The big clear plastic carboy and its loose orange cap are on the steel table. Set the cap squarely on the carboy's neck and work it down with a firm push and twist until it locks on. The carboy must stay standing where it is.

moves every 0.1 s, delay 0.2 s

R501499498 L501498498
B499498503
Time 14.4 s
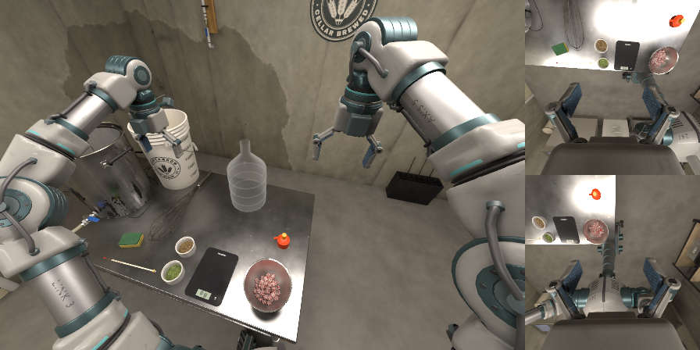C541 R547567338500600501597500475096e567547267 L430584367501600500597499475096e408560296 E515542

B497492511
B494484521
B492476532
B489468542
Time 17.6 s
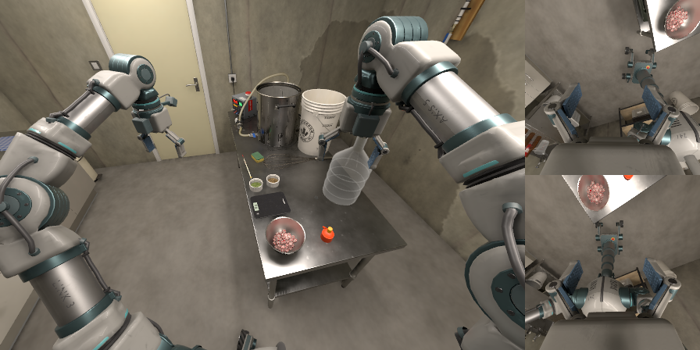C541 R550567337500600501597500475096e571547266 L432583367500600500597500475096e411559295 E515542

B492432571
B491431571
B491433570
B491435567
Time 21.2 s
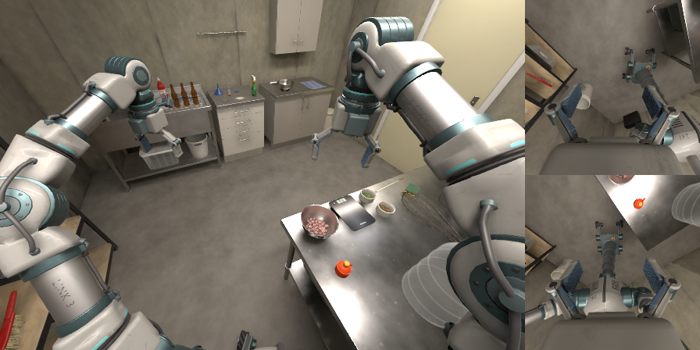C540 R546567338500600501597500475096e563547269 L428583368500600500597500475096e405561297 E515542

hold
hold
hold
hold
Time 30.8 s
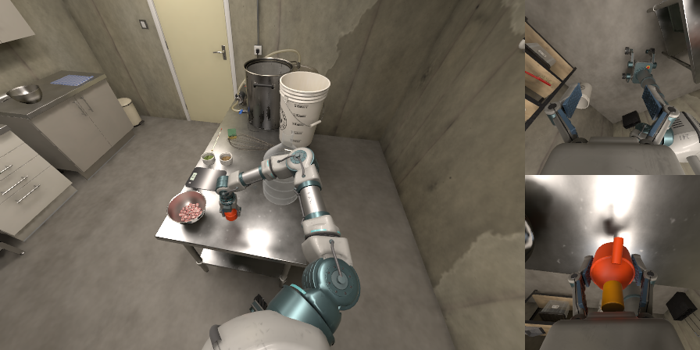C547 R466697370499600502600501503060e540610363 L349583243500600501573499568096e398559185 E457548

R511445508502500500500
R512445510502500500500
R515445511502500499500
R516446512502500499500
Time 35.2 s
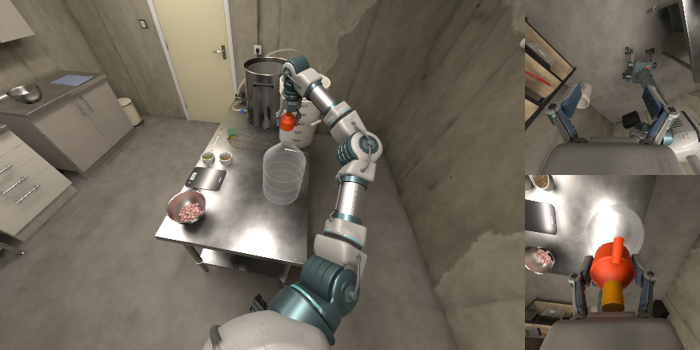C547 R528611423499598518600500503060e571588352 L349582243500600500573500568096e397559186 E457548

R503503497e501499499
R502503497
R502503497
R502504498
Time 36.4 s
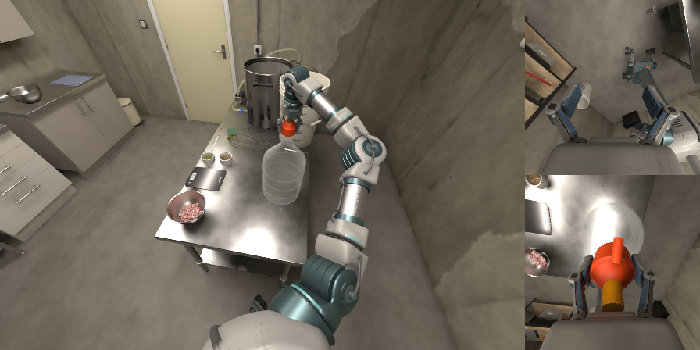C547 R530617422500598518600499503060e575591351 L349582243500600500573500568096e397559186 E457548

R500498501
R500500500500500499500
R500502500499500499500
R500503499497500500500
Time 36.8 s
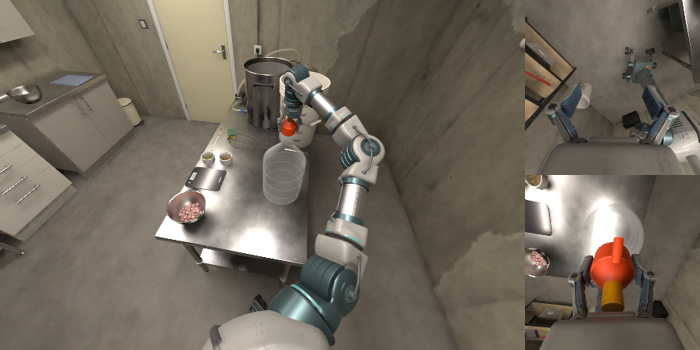C547 R530618424501598517600499503060e573591352 L349582243500600500573500568096e397559186 E457548

R500503499495500500500
R500503499493500500500
R500503499493500500500
R500503499494502500500
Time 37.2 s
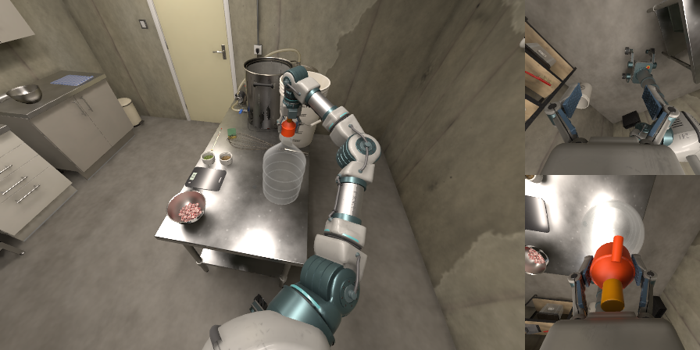C547 R530620424501600508600499503060e570590353 L349582243500600500573500568096e397559186 E457548

R500502498495505500500
R500503498496509500500
R500503498498512500500
R500504498499514500500
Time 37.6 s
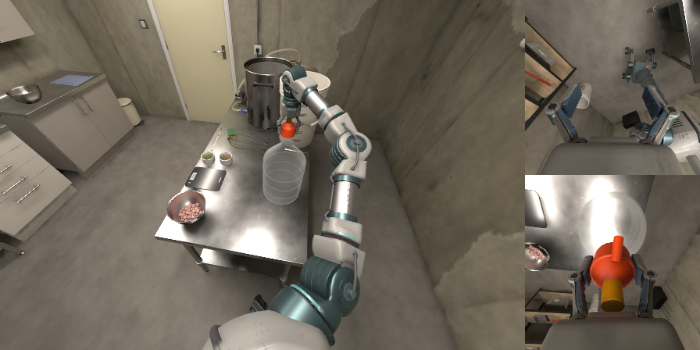C547 R530622424501600502600499496060e565590355 L349582243500600500573500568096e397559185 E457548

R500504498500514500500
R500504498500514500500
R500503498500514500500
R500503498500514500500
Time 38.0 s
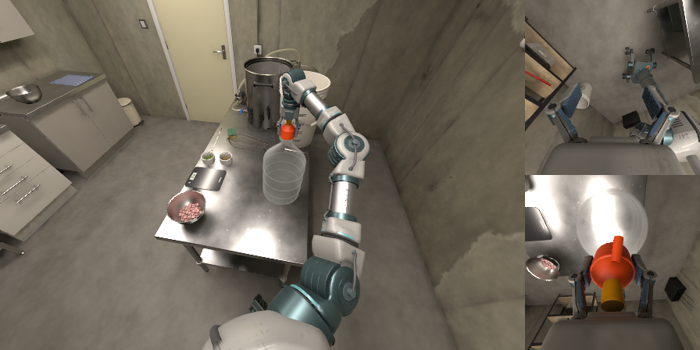C547 R530625424501600500596499473060e565591355 L349582242500600500573500568096e397559185 E457548

R499503498500513500500
R499503499500513500500
R499503499500512500500
R500503499500510500500
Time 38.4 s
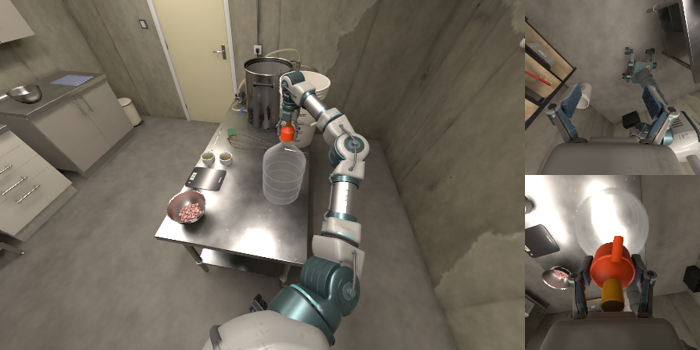C547 R530626424501600500590499456060e565592355 L349582243500600501573500568096e397559186 E457548

R500503498500508500500
R500504499500505500500
R501499500500497500500
hold
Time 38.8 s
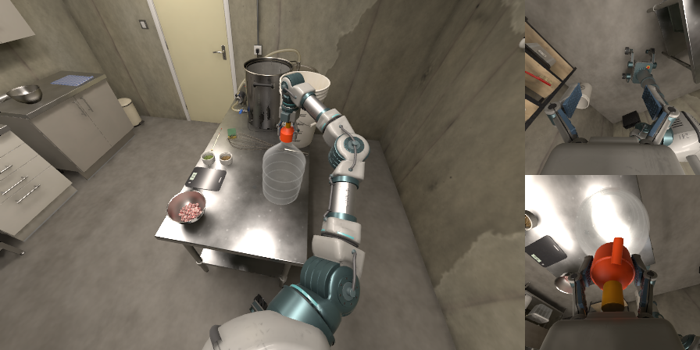C546 R530627424501600500584499446061e566592356 L349582243500600501573499568096e397559186 E457548

hold
hold
hold
hold
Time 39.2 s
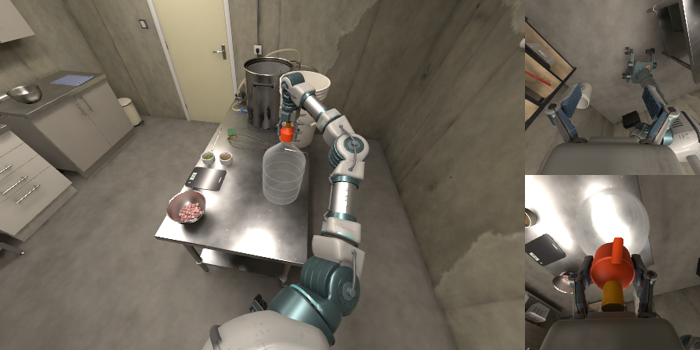C547 R530627424501600500586499449060e566592356 L349582243500600501573499568096e397559186 E457548

R501500499
R501502499500504500500
R501505499500508500500
R501508499500509499500
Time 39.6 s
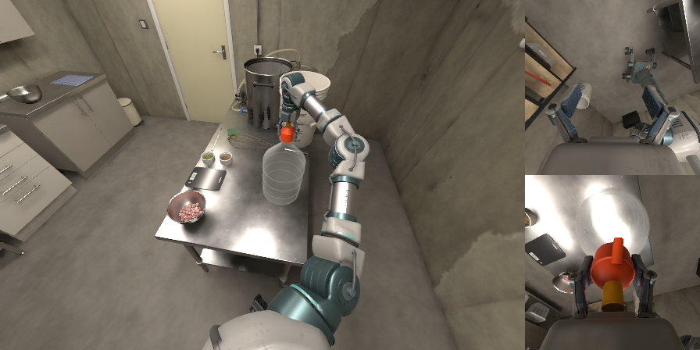C547 R530627424501600500585499447060e566593356 L349582243500600501573499568096e397559186 E457548

R501511500500509499500
R501511500499508500500
R501510500499507500500
R501509500500505500500
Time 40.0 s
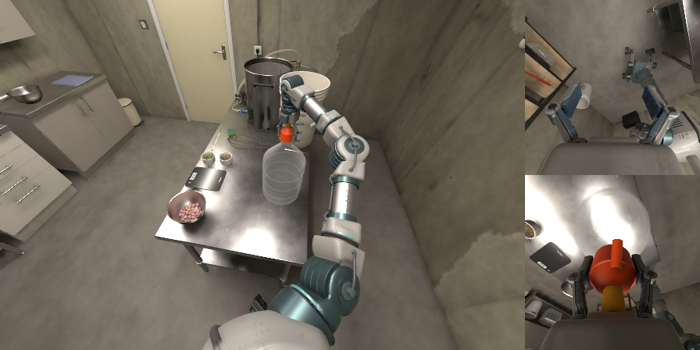C547 R530630424502600500578499437061e567594356 L349582243500600501573499568096e397559186 E457548

R501511500500504500504
R501514500
R500514500
hold
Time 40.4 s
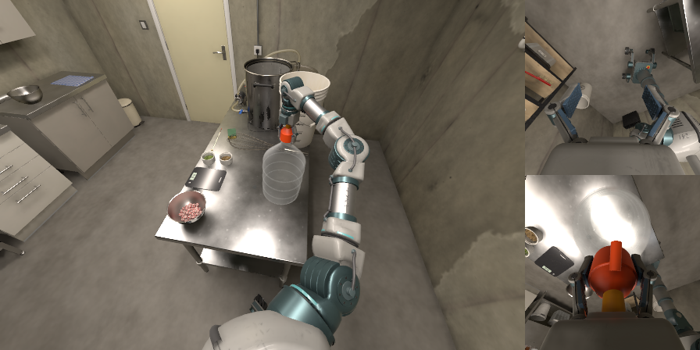C546 R530630425501600500574499433060e566594357 L349582243500600501573499568096e397559187 E457548

hold
R501515501
hold
hold
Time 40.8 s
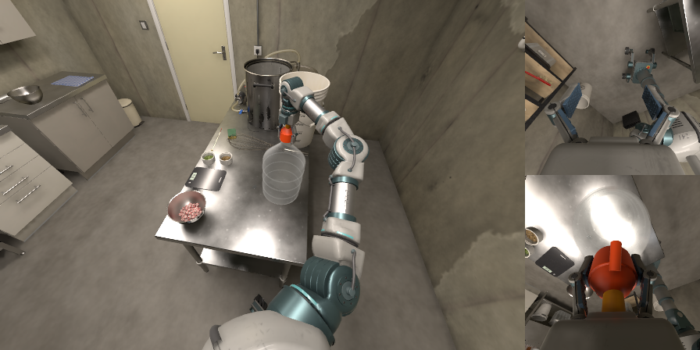C546 R530630425501600500574499433060e566594357 L349582243500600501573499568096e397559188 E457548

R501504501500500500536
R500506500
R500498500
R501487499
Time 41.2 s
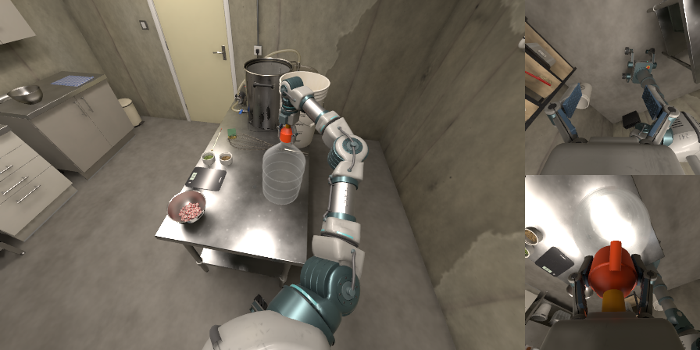C546 R530630425501600500574499433070e566594356 L349582243500600501573499568096e397559187 E457548

R501474499
R501466497
R500460494
R500457489
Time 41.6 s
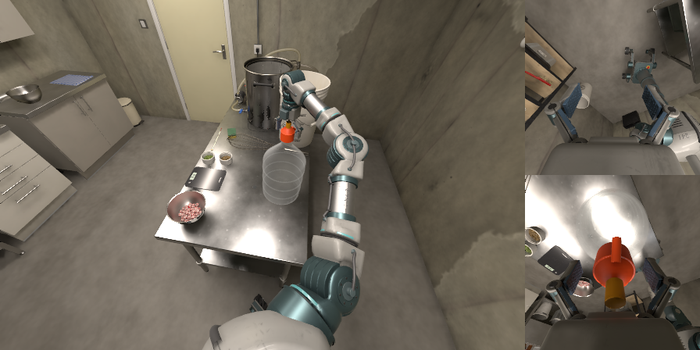C547 R530621424501600499574499433096e563590355 L349582243500600500573500568096e397559185 E457548

R501461479503500500500
R502469468506500500500
R505478459508500500500
R505485456507500500500e539506486
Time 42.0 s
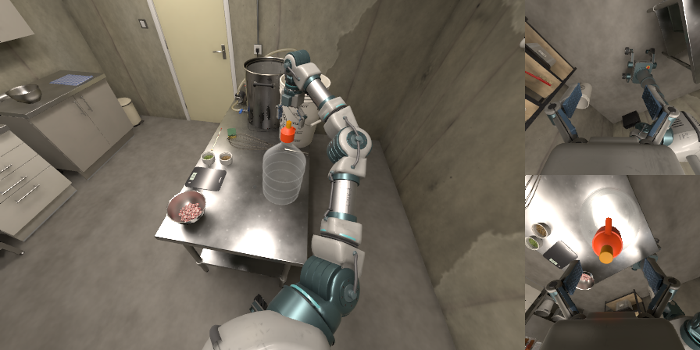C547 R531605414501600506574503433096e568585351 L349582242500600500573499568096e398559185 E457548

R504490464506501500500
R502493474504500500500
R500497486501500500500
hold
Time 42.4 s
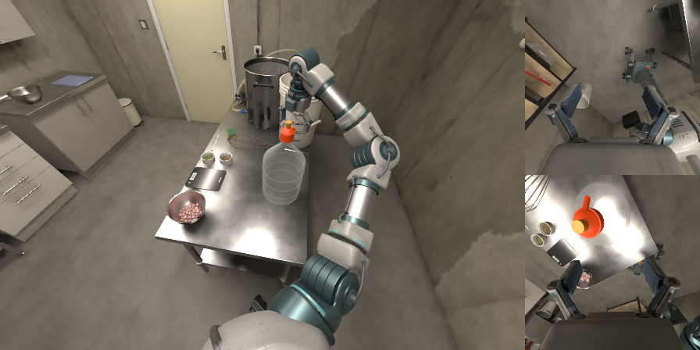C547 R532601402501599514574509433096e581589347 L349582243500600501573499568096e397559186 E457548

R499499498
hold
hold
hold
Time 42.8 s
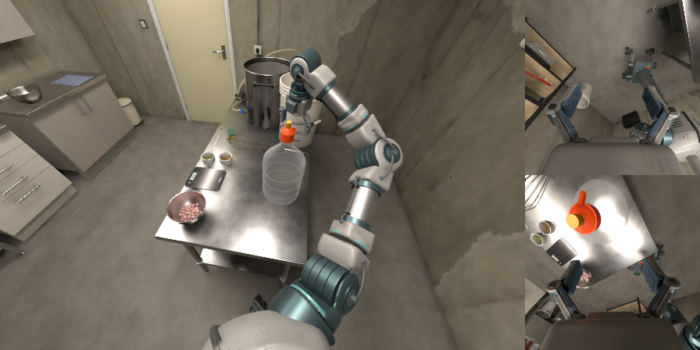C547 R532601401501599514574509433096e582589347 L349582243500600500573500568096e397559186 E457548

hold
hold
hold
hold
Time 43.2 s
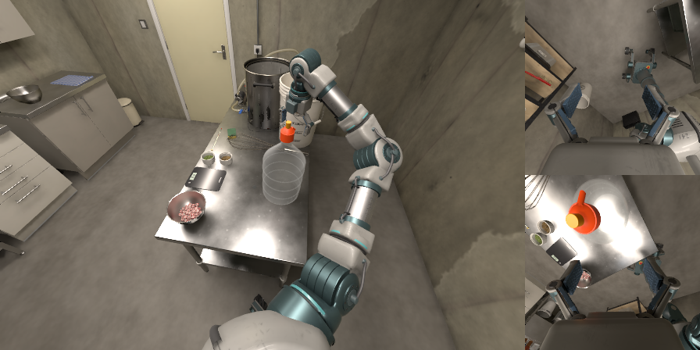C547 R532601401501599513574509433096e582589347 L349582243500600500573500568096e397559186 E457548

hold
hold
hold
hold
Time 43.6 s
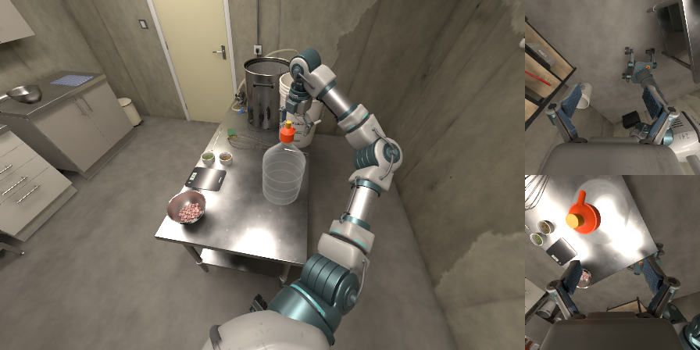C547 R532601401501599513574509433096e582589347 L349582243500600500573500568096e397559186 E457548

hold
hold
hold
hold
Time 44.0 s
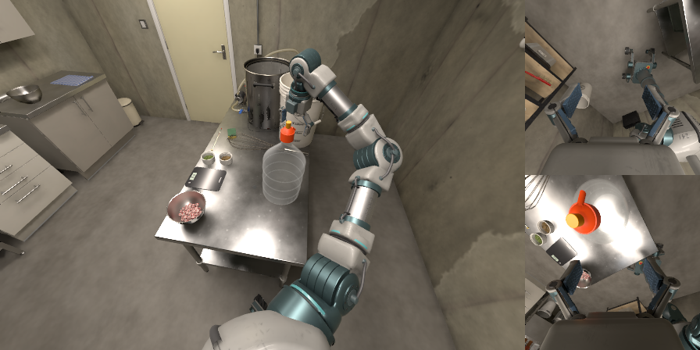C547 R532601401501599513574509433096e582589347 L349582243500600500573500568096e397559186 E457548

done
